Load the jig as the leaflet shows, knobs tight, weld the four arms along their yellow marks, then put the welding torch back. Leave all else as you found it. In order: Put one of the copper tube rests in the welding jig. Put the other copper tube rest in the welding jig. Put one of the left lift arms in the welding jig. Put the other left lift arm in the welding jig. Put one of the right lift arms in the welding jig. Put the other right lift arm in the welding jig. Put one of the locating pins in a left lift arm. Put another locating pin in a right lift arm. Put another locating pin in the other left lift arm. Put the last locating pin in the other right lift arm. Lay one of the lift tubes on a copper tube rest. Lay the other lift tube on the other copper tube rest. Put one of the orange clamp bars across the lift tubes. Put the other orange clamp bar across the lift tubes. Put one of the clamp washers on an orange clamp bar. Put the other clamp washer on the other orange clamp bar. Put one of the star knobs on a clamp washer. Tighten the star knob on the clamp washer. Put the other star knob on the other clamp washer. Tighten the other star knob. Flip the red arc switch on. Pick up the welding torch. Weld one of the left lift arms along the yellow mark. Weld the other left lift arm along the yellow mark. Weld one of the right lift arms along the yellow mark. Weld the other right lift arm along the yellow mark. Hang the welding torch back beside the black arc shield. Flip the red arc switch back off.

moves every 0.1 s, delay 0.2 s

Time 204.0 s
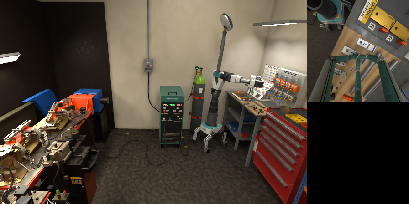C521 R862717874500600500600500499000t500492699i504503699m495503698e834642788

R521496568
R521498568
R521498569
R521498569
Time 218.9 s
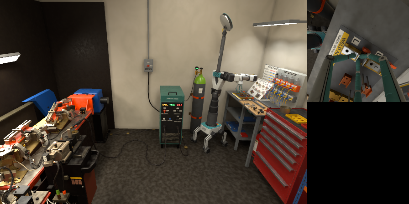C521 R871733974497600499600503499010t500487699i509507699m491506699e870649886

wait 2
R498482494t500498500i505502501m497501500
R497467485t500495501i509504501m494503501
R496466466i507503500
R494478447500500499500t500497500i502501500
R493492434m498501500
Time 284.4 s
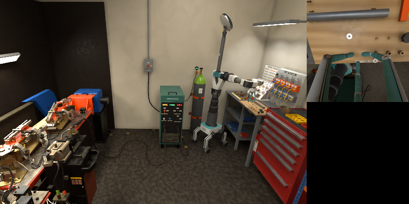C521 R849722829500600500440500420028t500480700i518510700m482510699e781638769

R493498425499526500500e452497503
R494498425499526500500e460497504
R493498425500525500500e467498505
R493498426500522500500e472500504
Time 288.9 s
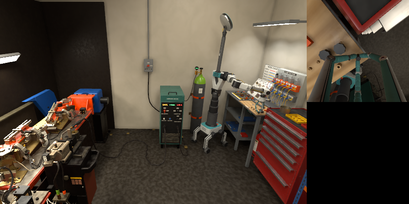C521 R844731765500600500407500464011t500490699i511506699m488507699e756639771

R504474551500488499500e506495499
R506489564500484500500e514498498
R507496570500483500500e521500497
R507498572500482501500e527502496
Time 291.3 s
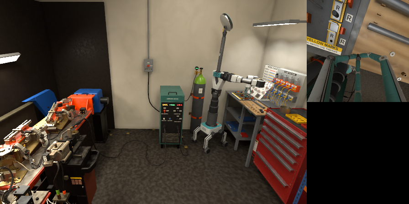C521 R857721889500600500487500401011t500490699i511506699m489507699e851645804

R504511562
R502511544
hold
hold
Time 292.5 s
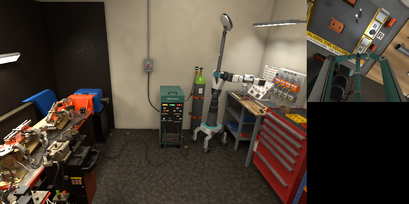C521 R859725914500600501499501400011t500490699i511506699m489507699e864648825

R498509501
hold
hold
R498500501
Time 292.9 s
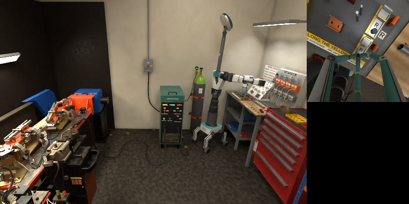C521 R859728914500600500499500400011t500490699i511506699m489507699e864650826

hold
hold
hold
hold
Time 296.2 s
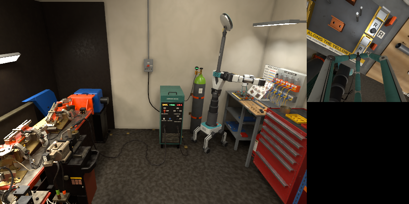C521 R858724914500600500499500400011t500490698i511506699m489507698e864648826

R500512501
R499511501
R499508500
hold
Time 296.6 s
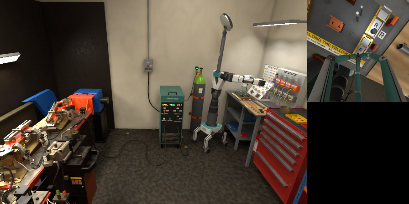C521 R859727914500600500499500400011t500490698i511506699m489507698e864649826

hold
hold
hold
R499504501e499500496
R499508501e499501496
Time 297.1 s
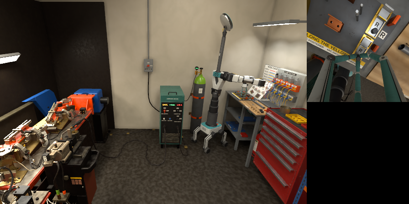C521 R859729914500600500499500400011t500490698i511506699m489507698e864650826

R499508501e499501497
hold
hold
R498500500
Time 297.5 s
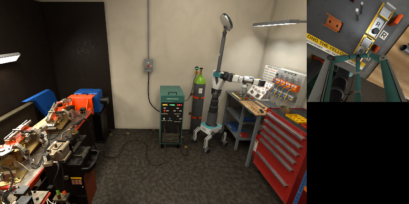C521 R859731914500600500499500400011t500490698i511506699m489507698e864650826

Rt500510497m518492493
hold
hold
Rt500508498i485493494m514494495
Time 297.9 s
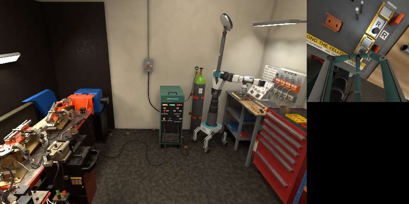C521 R859732914500600500499500400011t500489699i511506699m489507698e864650826

Rt500503499i495498498m505498498
Rt500499500i501500500m499500500
Ri501501500m499501500
Rt500498500i501501500m499501500
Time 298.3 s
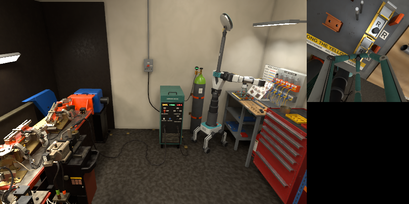C521 R859732914500600500499500400014t500488699i512507699m488507698e864650826

Rt500498500i501501500m498501500
Rt500498500i502501500
hold
Ri502501500
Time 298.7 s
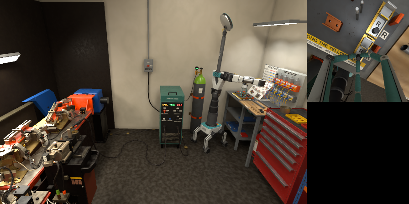C521 R859731914500600500499500400018t500486699i514508699m486508698e864650826

Rm501499500
Ri501501500
Ri501502500
Rm501500500
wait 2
R501484493500502500500t500493500i505504500m495503500
R505470483500507500500t500487501i511508501m490506501
R511467466500520500500t500483501i517512501m485508501
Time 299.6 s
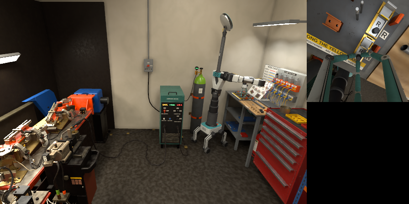C521 R859731914500600500499500400022t500483699i516509699m486508698e864650826

R515475450500533500500t500488500i511506500m488507500
R519485438500544500500i504501500m493504500
R521489433500548500500t500498500
R522490432500550500500t500499500
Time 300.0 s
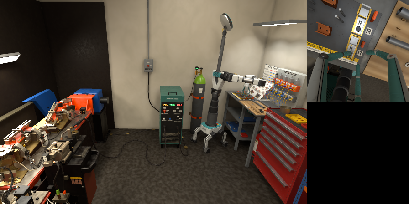C521 R863722900500600500470500405057t500466699i531518699m470517699e857646812

R521490433500550500500
R522491433499550500500
R522491433499550500500
R522491432499550500500
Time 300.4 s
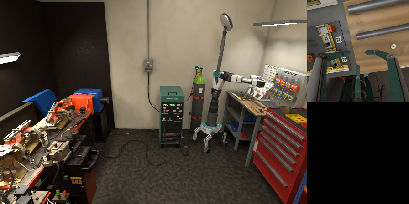C521 R871720879500600501424500435057t500465700i531517699m470517699e842644794

R521490432499549500500
R521490432500542500500
R520490436500532500500
R514493453499520500500
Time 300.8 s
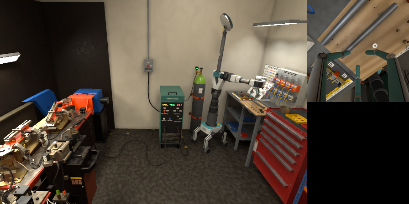C521 R877717859500600500403500477057t500465699i530517699m470517699e831643786

R507495474
hold
R500498499
R499498501500500499500
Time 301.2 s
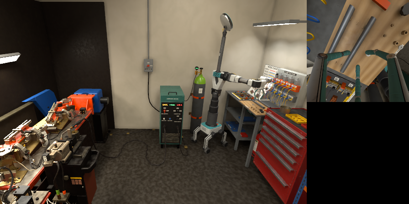C521 R882716845499600500400499500057t500465699i531517699m470517699e821641780

hold
hold
hold
R499515500
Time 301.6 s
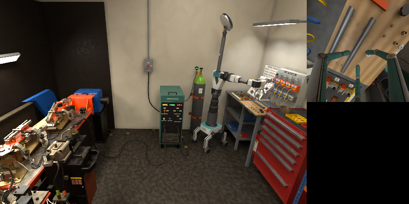C521 R882715845500600500400500500057t500465699i531517699m470517699e821641780

R499531500
R499545500
R500547500
R499541500
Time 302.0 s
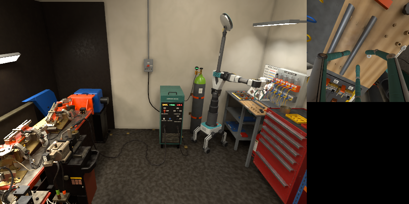C521 R882723845500600500400500500057t500465699i530517699m470517699e822641780

R499531500
R498519500
hold
hold
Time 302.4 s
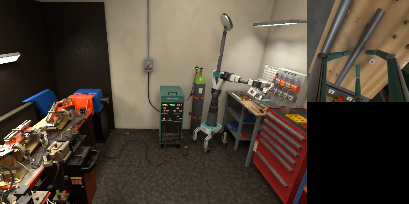C521 R882735844500600500400500500057t500465699i530517699m470517699e823642781

hold
hold
Rt500503500i498499500m502499500
Rt500505500i496498500m504498500
Rt500505500i496498500
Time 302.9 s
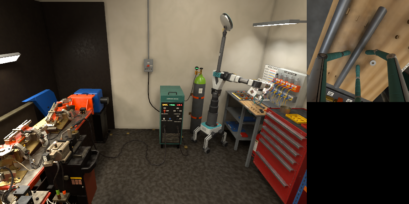C521 R882736845500600500400500500056t500466700i530517699m470517699e823642781

Rt500505500i496498500m504498500
Rt500505500i496498500m504498500
Rt500499500i496497500m504498500
Rt500497500i496497500m504498500
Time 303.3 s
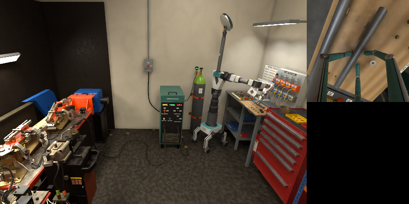C521 R882736845500600500400500500043t500473700i525514699m476514699e823642781

Ri496497500m504498500
Ri496498500m504498500
Ri496498500m504498500
Ri496498500m503498500
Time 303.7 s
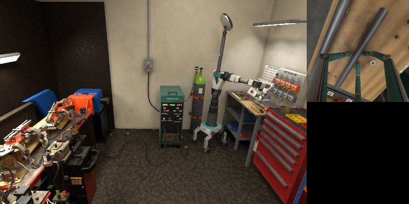C521 R882736845500600500400500500037t500470700i520511699m481512699e823642781

Ri496498500m503498500
Ri496498500m503498500
Ri496498500m503498500
Ri496498500m503498500
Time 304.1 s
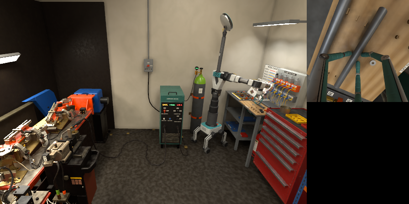C521 R882736845500600500400500500030t500470700i515508699m485509699e823642781

Ri496497500m503498500
Ri496497500m503498500
Ri496497500m503498500
Ri495497500m503498501
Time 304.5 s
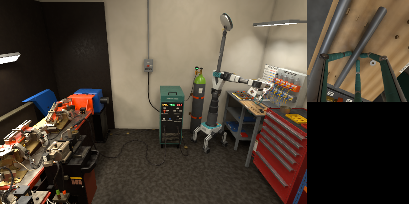C521 R882736844500600500400500500024t500470700i510506700m489507699e823642781

Ri495497500m503498501
Ri495496499m504497500
Rt500501500i498498499m502499499
Rt500510498i489492495m511493495
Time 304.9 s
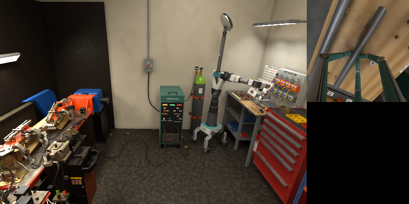C521 R882736844500600500400500500019t500469700i506504700m492505700e823642781

Rt500519495i480487489m520488490
Rt500524493i473483485m526485486
hold
Rm525485487
hold
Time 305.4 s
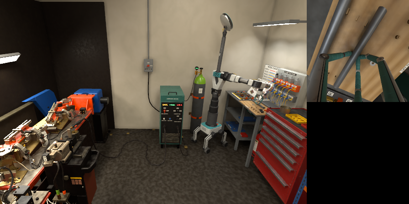C521 R882736844500600500400500500013t500471699i503503699m496504698e823642781

hold
hold
hold
R499497501
R499496501
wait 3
R498477506
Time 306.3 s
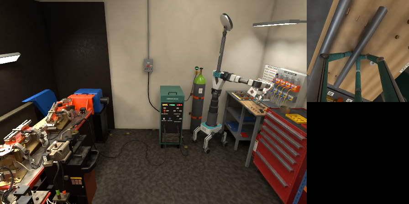C521 R882735845500600500400500500013t500471699i503503699m496504698e823642781

R497457512
R496443525
R493443537
R492455550
R491468559
